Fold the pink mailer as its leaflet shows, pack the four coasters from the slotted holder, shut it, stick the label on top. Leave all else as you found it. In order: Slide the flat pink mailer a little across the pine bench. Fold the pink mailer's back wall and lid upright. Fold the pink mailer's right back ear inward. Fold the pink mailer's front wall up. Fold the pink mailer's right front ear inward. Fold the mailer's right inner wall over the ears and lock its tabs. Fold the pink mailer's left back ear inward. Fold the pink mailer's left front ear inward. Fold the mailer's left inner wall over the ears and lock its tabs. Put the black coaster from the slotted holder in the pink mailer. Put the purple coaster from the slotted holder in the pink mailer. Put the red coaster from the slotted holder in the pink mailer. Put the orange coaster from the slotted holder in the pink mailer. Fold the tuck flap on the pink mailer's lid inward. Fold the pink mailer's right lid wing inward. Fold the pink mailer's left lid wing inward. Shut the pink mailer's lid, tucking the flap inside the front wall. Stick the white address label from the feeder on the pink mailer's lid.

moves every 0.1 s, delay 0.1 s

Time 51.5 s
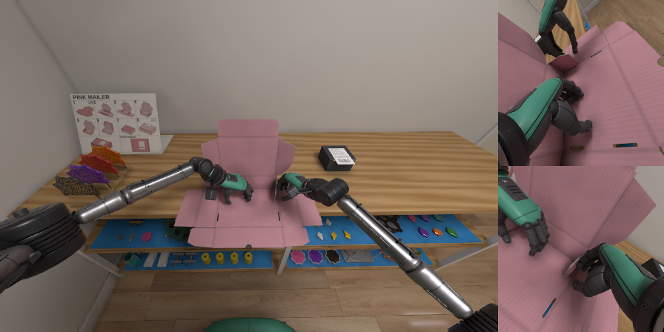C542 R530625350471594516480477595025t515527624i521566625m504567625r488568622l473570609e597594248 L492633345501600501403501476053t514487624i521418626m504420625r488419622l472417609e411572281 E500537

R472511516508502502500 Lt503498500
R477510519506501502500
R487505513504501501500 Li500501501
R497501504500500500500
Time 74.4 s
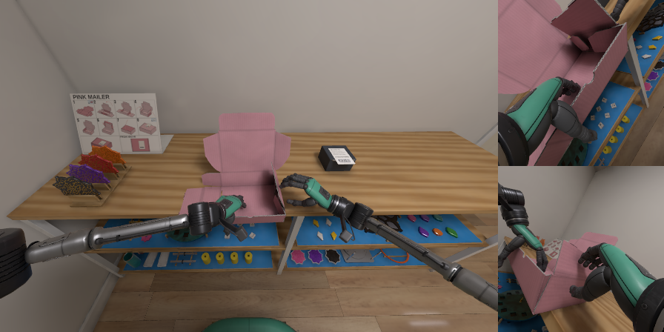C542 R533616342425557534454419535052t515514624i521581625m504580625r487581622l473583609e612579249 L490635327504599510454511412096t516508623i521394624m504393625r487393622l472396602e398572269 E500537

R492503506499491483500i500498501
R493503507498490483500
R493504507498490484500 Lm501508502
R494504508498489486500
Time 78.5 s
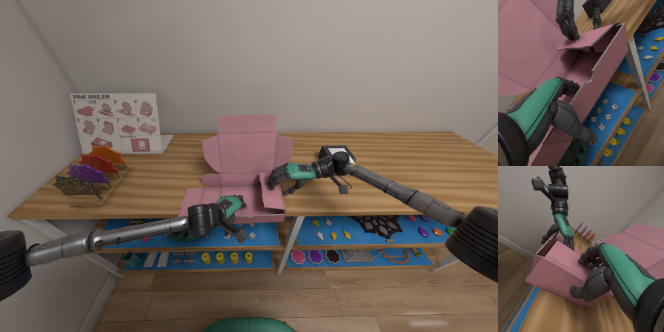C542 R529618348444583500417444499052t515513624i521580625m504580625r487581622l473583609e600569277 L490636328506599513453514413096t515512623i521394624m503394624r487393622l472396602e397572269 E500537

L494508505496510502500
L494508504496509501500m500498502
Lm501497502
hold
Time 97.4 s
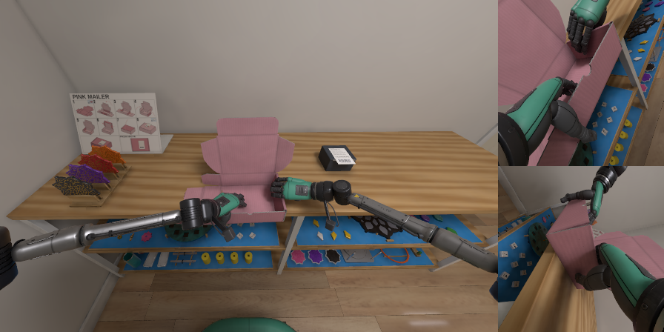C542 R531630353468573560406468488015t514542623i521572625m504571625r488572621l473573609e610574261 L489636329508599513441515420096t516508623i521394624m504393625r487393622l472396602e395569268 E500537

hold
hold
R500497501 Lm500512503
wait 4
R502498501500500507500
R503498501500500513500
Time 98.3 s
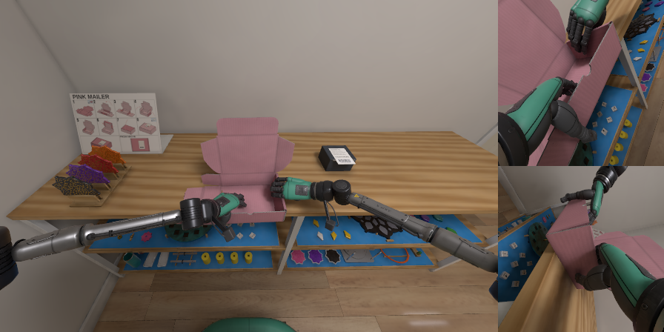C542 R531630353467573560406468487015t514542623i521571625m503571625r488572621l473573609e609575261 L489636329508599513441515420096t516508623i521394624m504393625r487393622l472396602e396569268 E500537

R504499500500501515500
R505500500500500514500t504524490i500492498m501492497l500497500
R504500501501500510500
Rt505526489i500494499m500494498l499497500 Lm499515502
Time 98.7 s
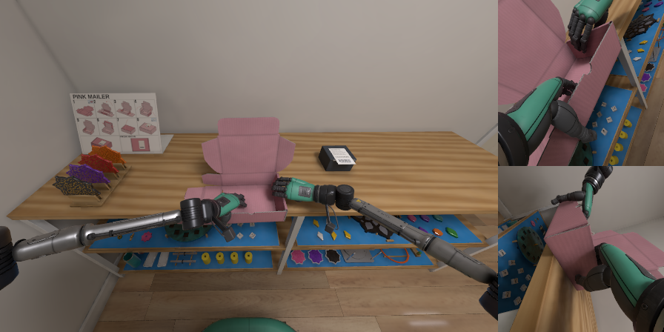C542 R532630353458568560412454489016t513539624i521569624m503570625r488572622l473575609e607580258 L489636329508599513441515421096t516508623i521394624m505391625r487393622l472396602e396569269 E500537

hold
Lm499516502
Rt506527488
Lm498517502
hold
hold
Lm498518502
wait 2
Lm499518502
Rt507528487i500495499r499494498 Lm499518502
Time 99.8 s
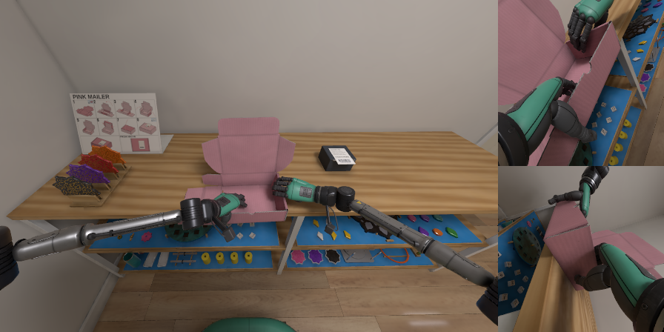C542 R532630354457566561413453489016t514539624i522570624m503571626r488573622l472576609e607581258 L489636329508599513441515421096t516508623i521394624m504393625r487393622l472396602e396569269 E500537

Lm499519502
hold
hold
Lm499519502
Lm499519502
Lm499520502
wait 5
Rt508527488m500493497
hold
Lm499520503
hold
hold
hold
hold
R502501500
hold
hold
Lm499519502
hold
hold
hold
Lm499519501
hold
R501501500499497502500t506520492i500497500m500495498r500495498l500498500
R498500500498493497500t502506498i500499500m500499499r500499500l500499500
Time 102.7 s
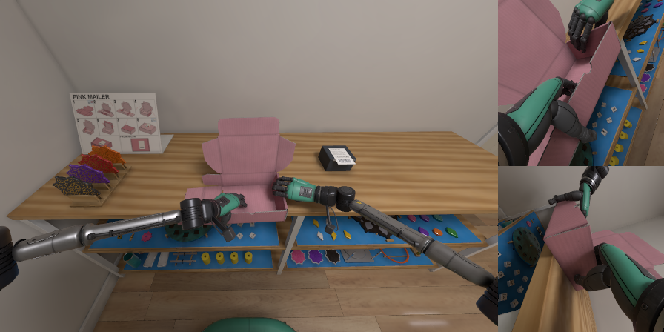C542 R532630354457566561413453489016t515539624i522570624m503571625r488573622l472576609e607581258 L489636329508599513441515421096t516508623i521394624m504394625r487393622l472396602e396569269 E500537

R496501500497489491500t500499500i500501500m500501500r500501500l500501500
R493501499496487488500t500499500i500501500m500502500r500502500l500502500
R492502499494488488500t500499500i500501500 Lm500517502
R492503500492494488500r500500501l500499500 Lm500516502
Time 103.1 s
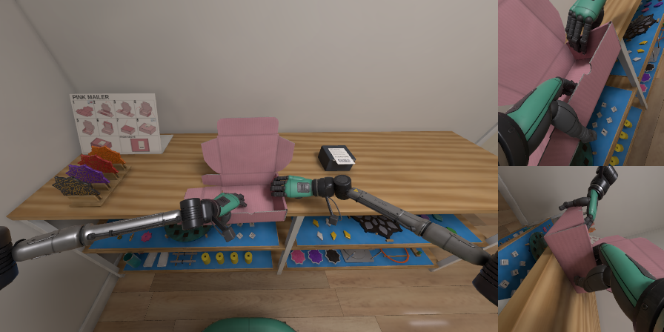C542 R530629353460577550408467477023t514535625i522573624m503572625r488574621l472577609e606574267 L489636330508599513441515421096t516508623i521394624m503396625r487393622l472396602e395569269 E500537

R494504500490500488500m500499500r500498500l500498500
R495504500489503488500t502504499m500497500r500496500l500496500 Lm500515502
R495505501488504489500t503505499i500498499m500496500r500496500l500496500 Lm500515502
R495505501489505489500t503506498m500496500r500496500l500495500 Lm500514502
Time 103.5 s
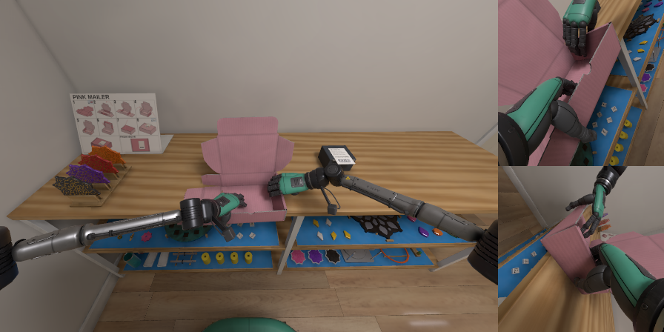C542 R529630353474587541404479482024t513533625i522573624m503571625r488572622l472574609e605569272 L489636330508599513441515421096t516508623i521394624m503396625r487393622l472396602e395569269 E500537

R495505501489505488500t503507498r500496500
R495505501489504488500t504508498i500499500m500497500
R496505500490504489500m500497500r500499500 Lm501513503
R497504500493503493500t504509499
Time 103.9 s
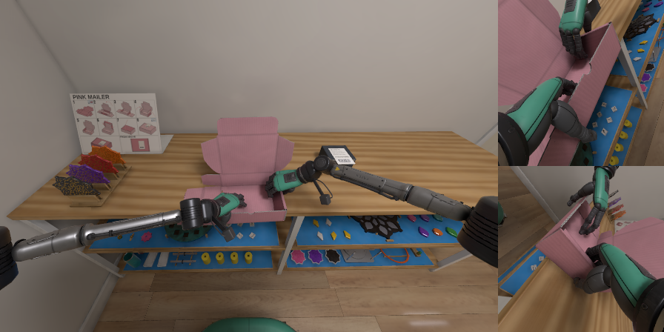C542 R529631354493596527400495492022t513533625i522571623m503569626r488568622l472570609e601562280 L489636330508599513441515421096t516508623i521394624m503396625r487393622l472396602e395569269 E500537

Rt504510498i500499500m500497500 Lm501512503
Rt505511498i500497500 L497509498
Ri500496500m500497499
R498505499t504507498i499503502m501497499r500497500l500498500 Lm501511502
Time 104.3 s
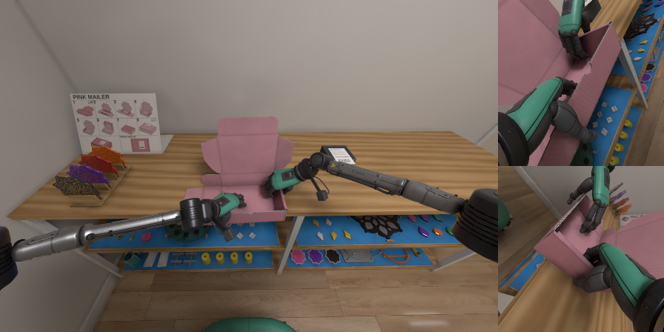C542 R529631354495597525400497494021t513533625i522570624m503568626r488568622l472570609e600561281 L489635330508599513441515420096t516508623i521394624m504395626r487393622l472396602e395569269 E500537

R499505499t503514495i499500501m501495498l500497500
Rt504525490i499494499m501493498r500498500
R501505499t505535484i500486497m501490497r500495499
R501504498 Lm500510501
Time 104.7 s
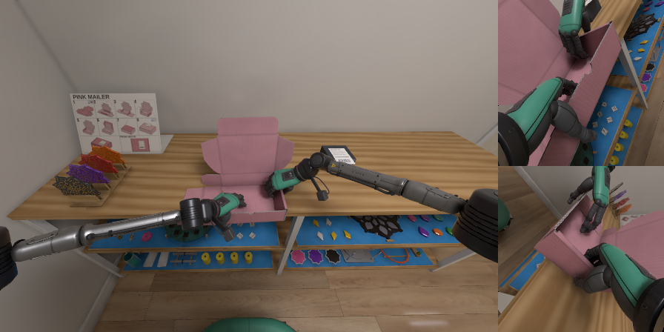C542 R529631354495597525400497493019t513534624i521569624m504568625r488567622l472568609e600561281 L489635329508599513441515420096t516508623i521394624m504395626r487393622l472396602e395569269 E500537

R501504498t505532485r500494498
R501504499t505530486m500490497
R501504498499500503500 Lm500509502
R501503498499500507500
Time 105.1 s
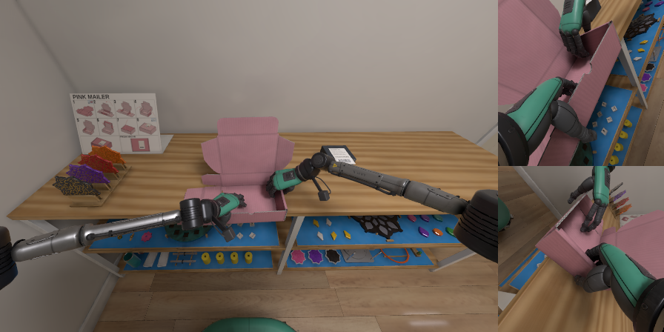C542 R530632354495597525400496493014t513538624i521567624m504566625r487565621l472568609e601561280 L489636329508599513441515420096t516508623i521394624m504395625r487393622l472396602e395569268 E500537

R501503499499500509500
R500502499499500509500 Lm500509502
R499501499499500506500t506526488r501494498
R498501499t506525488 Lm500508502
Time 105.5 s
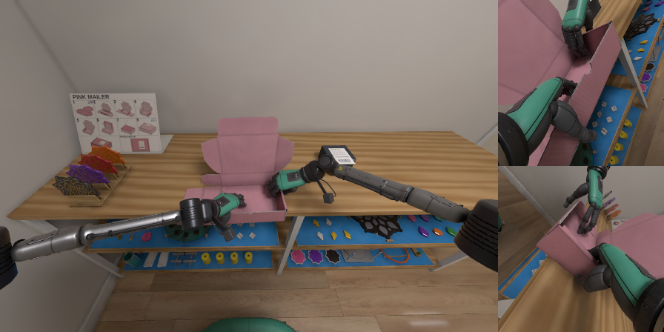C542 R531632354483596524402484493009t513541623i521565624m504565625r487565621l472568609e601565278 L489636329507599513441515420096t516508623i521394624m504395625r487393622l472396602e395569268 E500537

Rr501493498
hold
Lm500507502
hold
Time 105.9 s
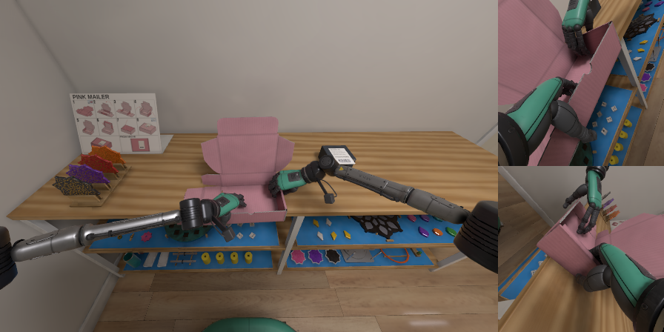C542 R531632354483596524402484493008t513541623i521564624m504564625r488565621l472568609e601565278 L489636329507599513441515420096t516508623i521394624m504395625r487393622l472396602e395569268 E500537

hold
Rt506523489
Lm501506502
Lm501506503
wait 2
R496501499498500496500 Lm500505502
R494502499496500491500t506525488i499492497m500491497r500494498l500499500
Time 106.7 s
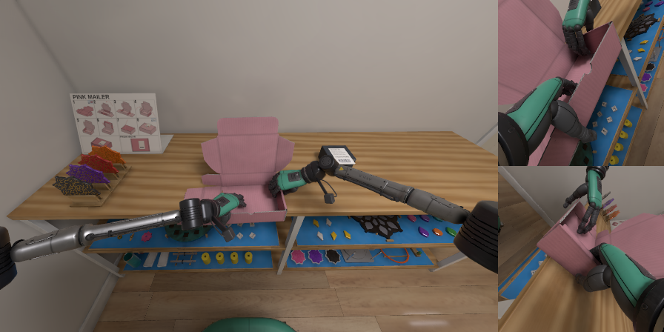C542 R531632354485596523401486493006t513542622i521563624m504563624r488564621l472568609e601564279 L488635329507599513441515420096t516508623i521394624m504395626r487393622l472396602e395569268 E500537

R493502499495500489500t506525489l500498500
R494503498495500490500m500493498
R496502499497500498500t506526488i500494498 Lt500503500m500504501
R498502499498500506500l500499500 Lt499504500
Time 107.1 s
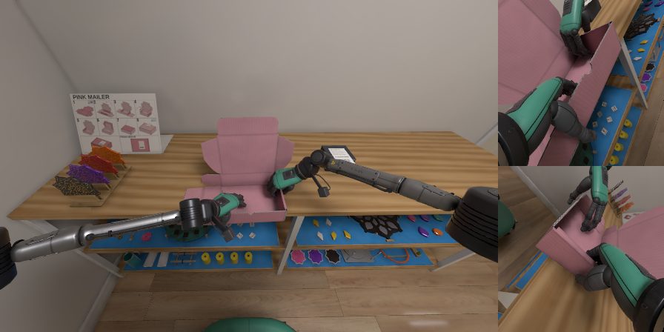C542 R531632354496598518400497494006t513541623i520562623m503562624r488561620l473566609e599561282 L489636329508599513441515420096t516509623i521394624m504395626r487393622l472396602e395569268 E500537

R499502498498500511500t506527487
R498501498498500511500 Lt500502500
R497501499499500507500i500494498m501493497r501495499l500498500
Ri500493498r501495498 Lm501503502
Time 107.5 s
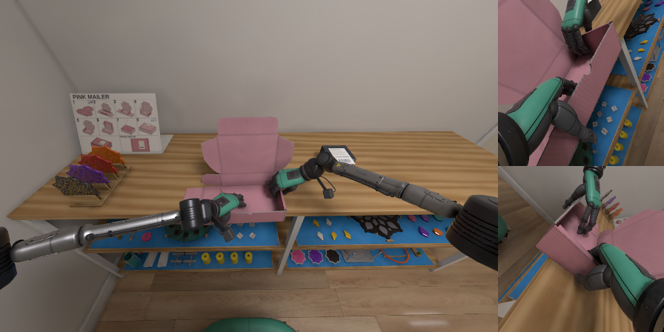C542 R531632353483597517401484494004t513542623i521562623m504562625r488562621l473565609e599564280 L488636329507599513441515420096t515513623i521394624m504395625r487393622l472396602e395569268 E500537

Rr501494498
R496501499499500501500m500492497l500498500 Lt500499500
hold
Lt500499500m501503501
Lt500499500
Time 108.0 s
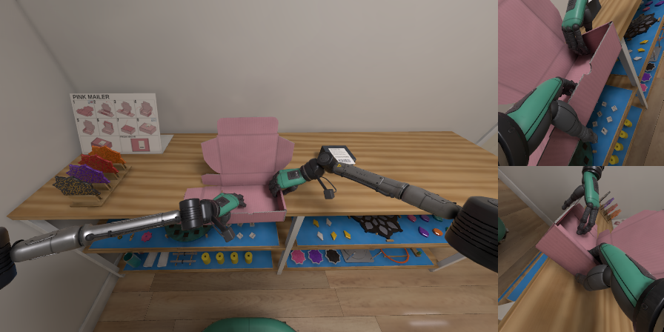C542 R531632354483597517402483494004t513542623i521561623m504561625r488562621l473564609e599565280 L488636329507599513442515420096t515511623i521394624m504394625r487393622l472396602e395569268 E500537

Rm501493497l501498499 Lt500500501m501502501
Lt500501500m501502502
hold
Rt506526488
Rl500499500
Rt506524489i499495498r500495498 Lm501502502
R497501498506500501500t505520492i500497499m500495498
R497501498513500501500t505517493i500499499r500496499 Lt499499500
R497501498517500501500t505515494i500499500m500496498 Lm501501502
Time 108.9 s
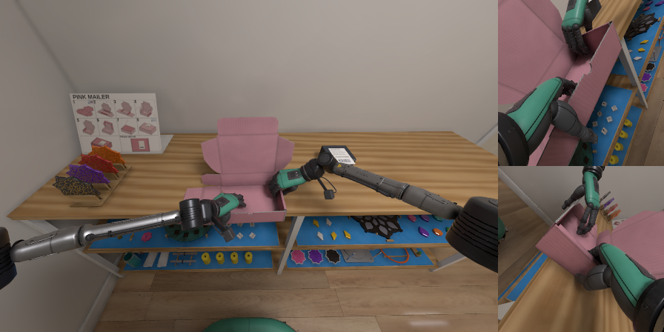C542 R531632354483596523402484493005t514542623i521562623m504562625r488562621l473565609e602565277 L488636329507599513442515420096t515513623i521394624m504394625r487393622l472396602e395569268 E500537

R497501498518500500500t504514495i499500500m500496498
R497501498519500500500t503513495
R497501499519500501500t502512496 Lm501501501
R498502499519500501500t501512496i501500500m500497499
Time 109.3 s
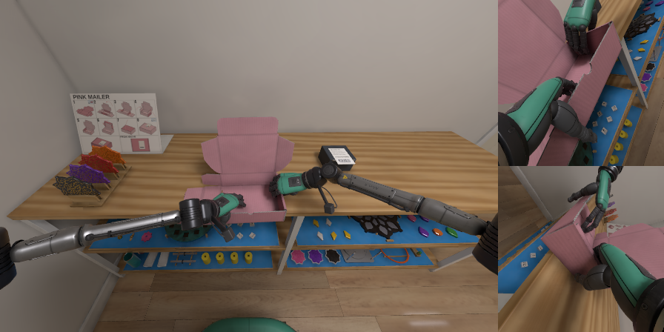C542 R531632354483587547401487489006t516542624i520563624m504562625r488562621l473564609e608566271 L488636329507599513442515420096t515512623i521394624m504394626r487393622l472396602e395569268 E500537

R498501500519500501500t500511496 Lt501501500
R498501500519500501500t499511496
R498502500518500501500t497511496
R499504499514500500500t495511496l501500500
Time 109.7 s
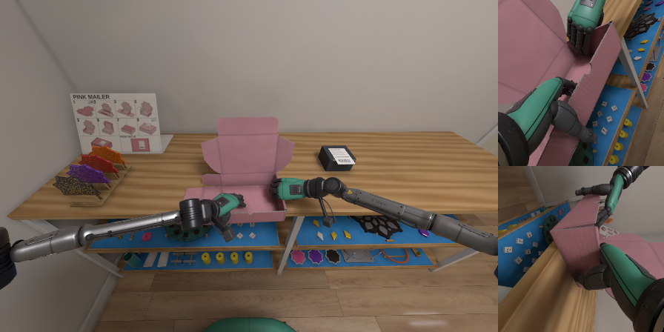C542 R531630355483572568402489486006t519541624i521563624m504562625r488562621l473564609e611569265 L488636329507599513442515420096t515513623i521394624m504393625r487393622l472396602e395569269 E500537

R499507499t494511495
Lt499499500
Rt494511496l499500500
hold
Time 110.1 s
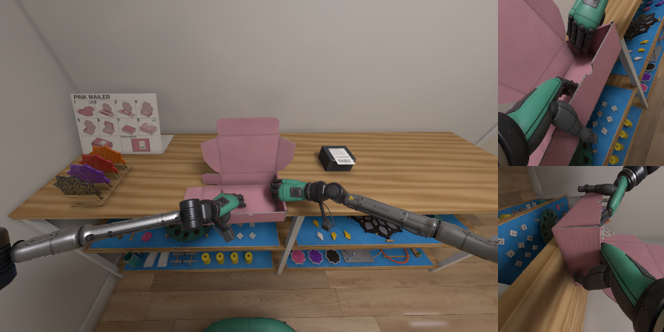C542 R532630355483568571401490486006t518541624i521563624m504562625r488562621l474564609e611569265 L489636329507599513442515420096t515512623i521394624m504393625r487393622l472396602e396569269 E500537

R498511499t494510496 Lm501503502
R498516499
R499517499t499513495r500499500
R499517498i500501500
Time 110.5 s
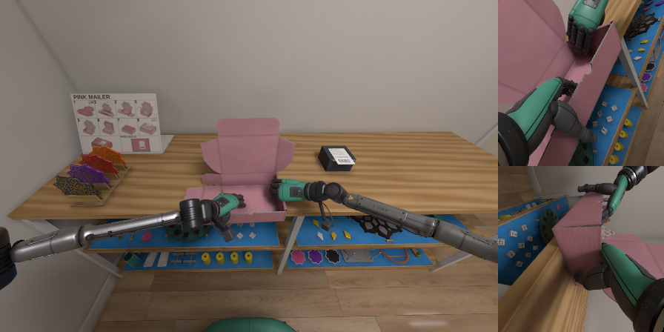C542 R531630356483569571401490487006t517541624i521563624m504562625r488562621l473565609e611569266 L488636330507599513442515420096t515512623i521394624m504392625r487393622l472396602e396570269 E500537

Lm501505501
hold
hold
R498519497t498511496
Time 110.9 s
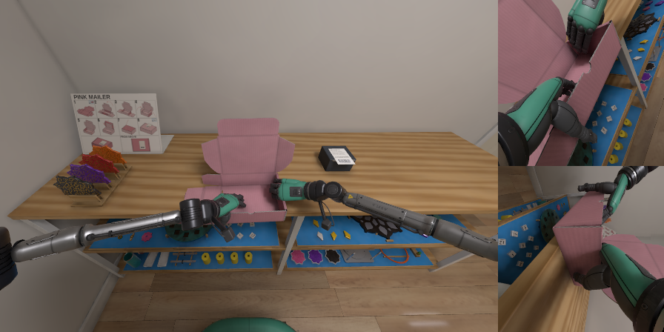C542 R532630356484569571401491486006t519542624i521564624m504562625r488563622l473565609e611569266 L489636330507599513442515420096t515512623i521394624m504392625r487393622l472396602e396570269 E500537

R498521497t497510497i500501501m500498499 Lm501506502
R501502503499500500500t497509497 L501502503500500500500
Lm500507502
Rt497509497i500499500m500495499 L501501503498500501500m499507502
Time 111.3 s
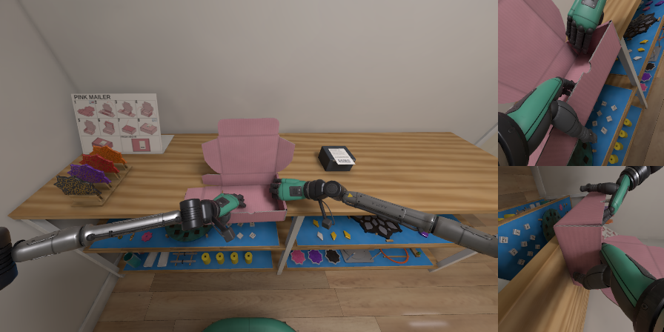C542 R533630356487573567401493488007t519543624i521565625m504564626r488564622l473565609e611566268 L489636329508599514442516420096t515512623i521394624m505393625r487393622l472396602e396570268 E500537

Rt499509497
Lt501500500
hold
Rt500510496 Lm500504501
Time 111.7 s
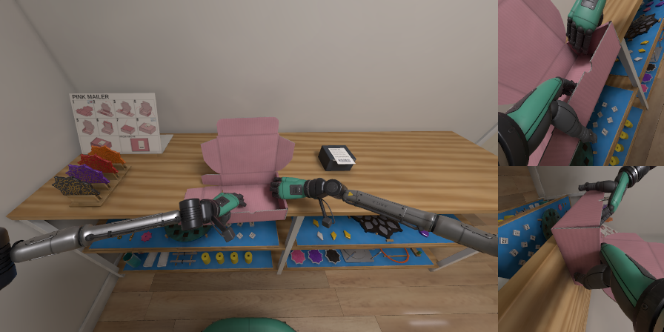C542 R532630356485570570401492486006t517542624i521564625m503563626r488563622l473565609e611567266 L489635329508599513442515420096t515512623i521394624m504395626r487393622l472396602e395569268 E500537

Rt500509497
Rm501497498 Lm500503500
Ri500501500 Lm500502500
Rt500509497
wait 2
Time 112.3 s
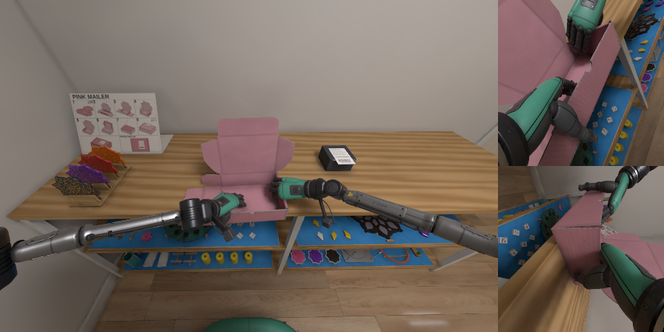C542 R532630356485570570401492486007t519542624i521565625m504563625r488563622l473565609e611567266 L489636329508599513442515420096t516512623i521394624m504394625r487393622l472396602e395569268 E500537

Rt500508497 Lm500502500
Rt501508497r500498499
hold
Lm499502501
Rr500499500 Lm499501501
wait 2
Rr500498499
hold
Lm500501501
hold
Rt501508497r500499500
hold
Lm499500500
hold
Rr500498499
Rm499497499
hold
Rr500499500
hold
Lm500500501
Rr500498499
Lm500499500
hold
Rr500499500
Rt501505499m500499500
Rt500501500m500499500r500499500
Rt500499500i500501500m500501500r500501500l500501500
Rt500499500i500502500m500502500r500502500l500502500
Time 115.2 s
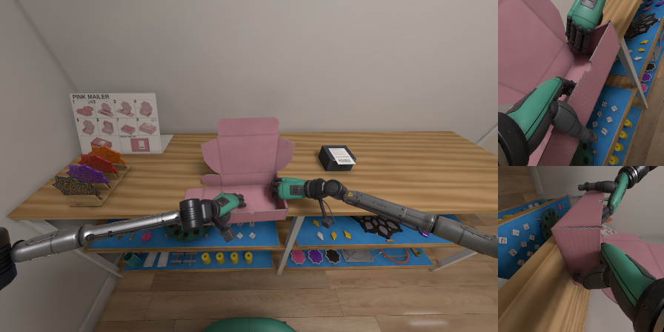C542 R532630356484569570401492486009t519540625i521565625m503563626r487563622l473565609e611568266 L489636329508599513442515420096t516512623i521394624m504394625r487393622l472396602e395569268 E500537

Rt500498499i500503500m500503499r500503500l500503500
Rt500498499i500504500m500504500r500504500l500504500
Rt499487500i500509501m500507500r500508500l500508500
Rt497478500i500514501m500512500r500510500l500512500
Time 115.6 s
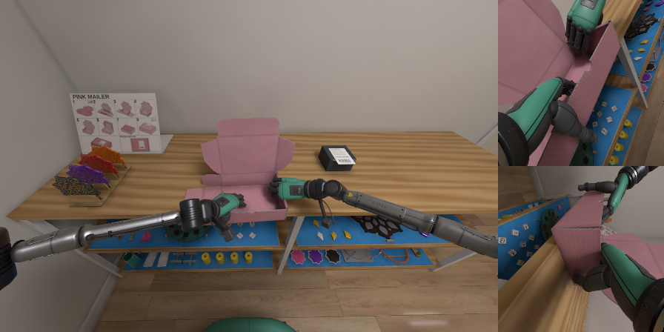C542 R532630356484569570401492486015t519538624i521569625m503566625r487567622l473568609e611568266 L489636329508599513442515420096t516512623i521394624m504394625r487393622l472396602e395569268 E500537

R500502499t497477500i500518501m501514500r500511500l500514500
Ri500512500r500511500l500508500
Rt499493500i500505500m501504500r500506500l500504500
Ri500499500 Lm499500501
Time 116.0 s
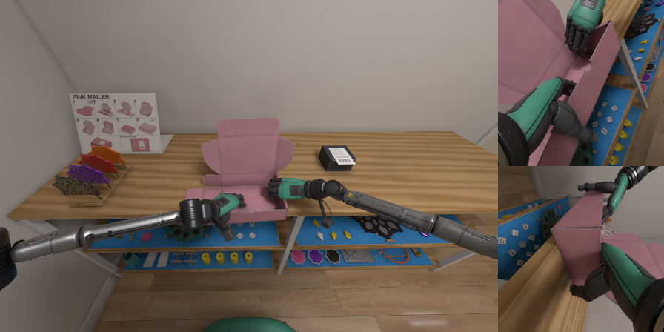C542 R532630356484569570401492486054t516515624i521587626m504581625r487580622l473582609e611568266 L489636329508599513442515420096t516512623i521394624m504394625r487393622l472396602e395569268 E500537

Ri500497500
Ri500496500
R500502499i500495500
R500501499
R500498498
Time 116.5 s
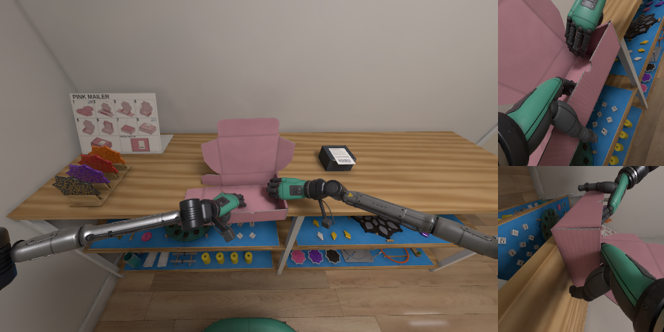C542 R531630356484569570401492486053t515513624i521581626m504580625r487581622l473583609e611568266 L489636329508599513442515420096t516512623i521394624m504394626r487393622l472396602e395569268 E500537

R501491497 Lm500499500
R501485496
R500482496
R500486496
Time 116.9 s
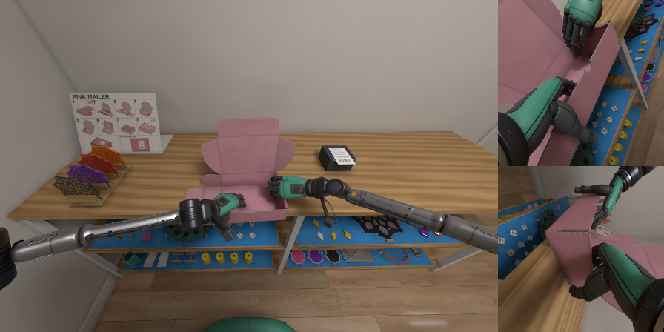C542 R532625355484569571401492486052t515513624i521580626m504580625r487581622l473583609e612565265 L489636329508599513442515420096t516512623i521394624m504394625r487393622l472396602e395569268 E500537

hold
R500499500
hold
hold
hold
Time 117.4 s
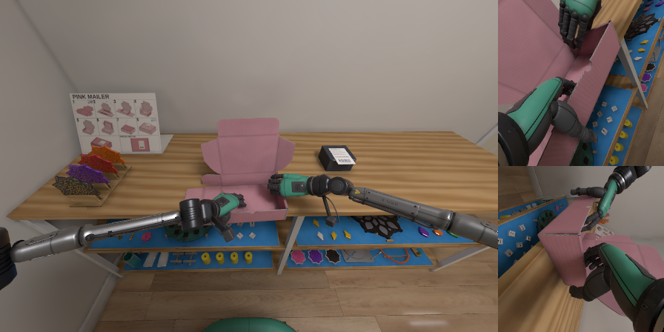C542 R532623354484569571401492486052t515513624i521580626m504580625r487581622l473583609e614563265 L489636329508599513442515420096t516512623i521394624m504393625r487393622l472396602e395569268 E500537

Lm499500500
R501500500
hold
R500499500
hold
R500500500
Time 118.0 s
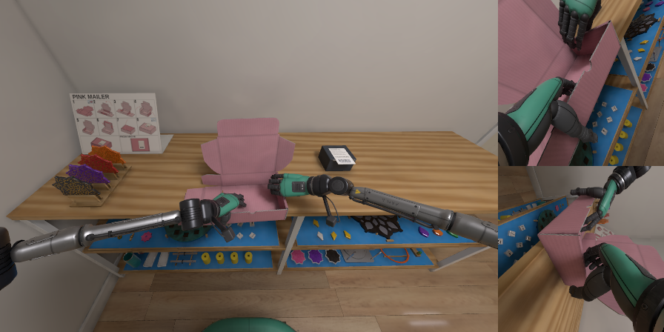C542 R532622354484569571401492486052t515513624i521580626m504580625r487581622l473583609e614562265 L489636329508599513442515420096t516512623i521394624m504393625r487393622l472396602e395569268 E500537

hold
hold
hold
Lm500500501
hold
hold
hold
hold
hold
hold
hold
Lm499500500
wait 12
Lm500501501
hold
hold
hold
hold
hold
hold
hold
Lm499500500
hold
hold
hold
hold
hold
hold
hold
hold
Lm500501500
hold
hold
L499502500
hold
hold
Lm499501501
hold
hold
hold
hold
R499499500499500500500 L499499500t499498501i500503501m500502501r500501500
R498492499494502500500 L499486498t499488502i500510502m500507501r500506500l500504502
R497485498488503500500 L500470497t499482501i500515501m500513500r500512500l500508504
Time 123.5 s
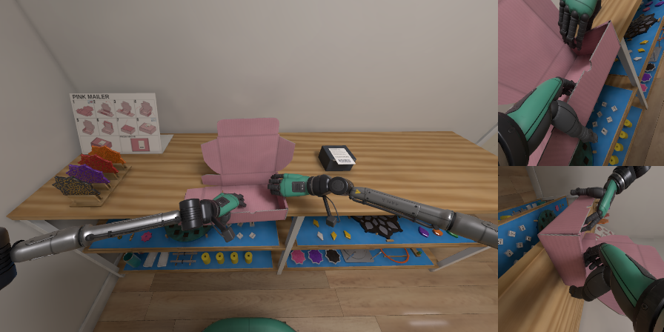C542 R532622353484570570401492486052t515513624i521580626m504580625r487581622l473583609e614561265 L488635329507599512442514420096t515511623i521395625m504394626r487394622l472396602e395568268 E500537

R497481497485504500500 L501461496t500485500i500513500r500512500l500508504
R496481496484504500500 L501460495t500490500i500509500m500510500r500512500
R496481496484504500500 L501460495t500490500i500510500m500512500r500512500l500506503
R495483497485504500500 L498463497t500486500i500512500m500512500r500512500l500510503e494482502
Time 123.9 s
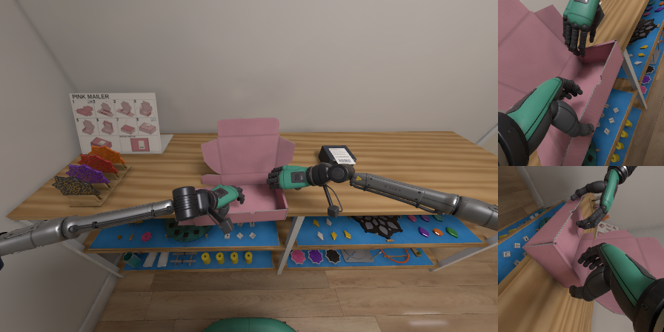C542 R530615351488583554401489494052t515513624i521580626m504580625r487581622l473583609e614555269 L488619327507599512442514420069t515493624i521412626m504408626r488409622l472404606e392562268 E500537

R490490499484505499500 L484474507497498501500t500487500i500510500m500512500r500512500l500515502
R483496501483505498500 L468485518495496502500t500490500i500511500m500512500r500512500l501515501
R478500502483506497500 L460492523494495502500t500492500i500512500m500512500r500512500l500512500
R477500501483506497500 L459493524494495502500t500497500i500506500m500511500r500507500l500511500
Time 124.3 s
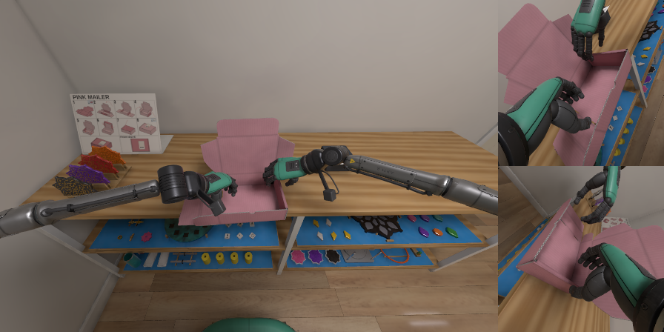C542 R525612350493594533400491504052t515513624i521580626m504580625r487581622l473583609e607553277 L479610331504600508444509417039t515479624i521426626m504424626r488424622l473421609e387555266 E500537

R478501501483506497500 L461494527495493500500t500498500i500505500m500506500r500505500l500505500
R480504501484506497500 L463497530495491498500t500498500m500504500r500503500l500504500
R482516500487504498500 L466501533495489495500t500496499i500505499m500501499
R485529500491503499500 L469502535495488493500t500499500i500501500m500501500
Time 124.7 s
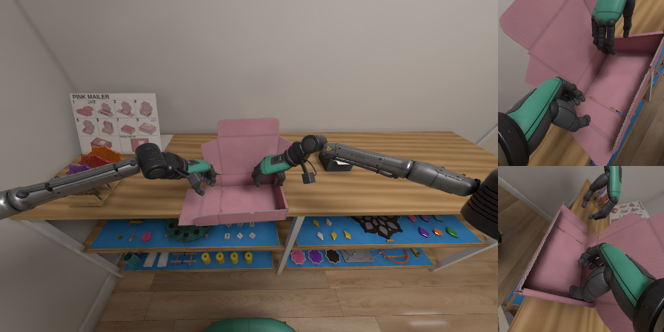C542 R516614350499600509401497514052t515513624i521580626m504580625r487581622l473583609e596553286 L463608343505600500454502411028t515475624i521432626m504432626r488431622l472429609e385552265 E500537

R490540500e483514507 L470504535496487492500t500499500e503499506
R494543500499501500500 L471505536496486492500
R498538499 L471505536496486493500
R499529499 L474504533497487493500
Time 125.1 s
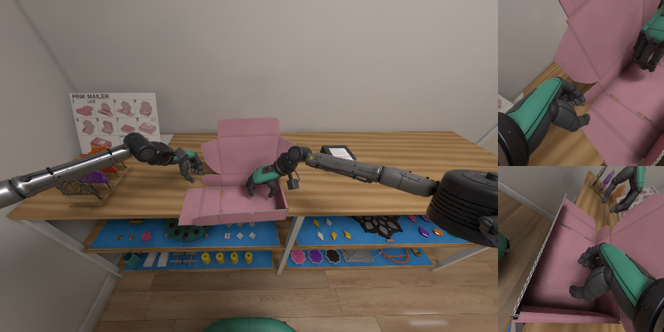C542 R512631349500600502401499516052t515513624i521580626m504580625r487581622l473583609e590560288 L451610358518598495472500404026t515474624i521433626m504433626r488432622l472430609e388553268 E500537

R500516500 L483502519498492496500
L494501507
Rt498503500
Rt498504500i500502500
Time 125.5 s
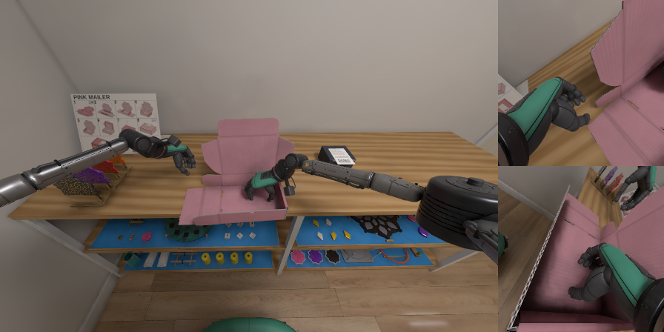C542 R511633351499600503401499517054t516511624i521579625m504580625r487581622l473583609e589561289 L445611366524597494482498402026t515474624i521433626m504433626r488432622l472430609e389554271 E500537

L501501502500500500500
Rt498505500
Rt498506500i500502500
Rm499500500
Ri500503500 L501501502
R503514499500499500500t498507501i500503501
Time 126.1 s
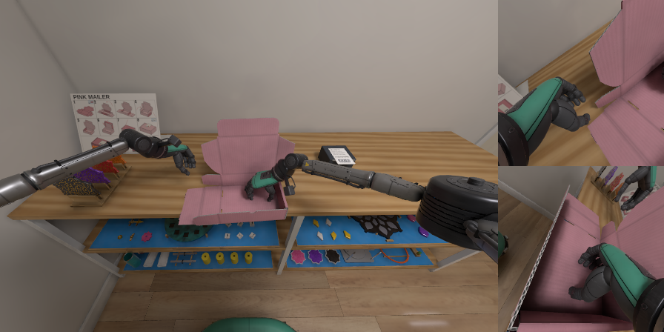C542 R511633351500600503401499517054t516511624i521580625m504581625r487581622l473583609e589561289 L446611366524597494482499402026t515474624i521433626m504433626r488432622l472430609e389554270 E500537

hold
R502514499t497507501
R502513499t497507500 L507507507500500500500
R502510499m501500500 L519517515501500500500
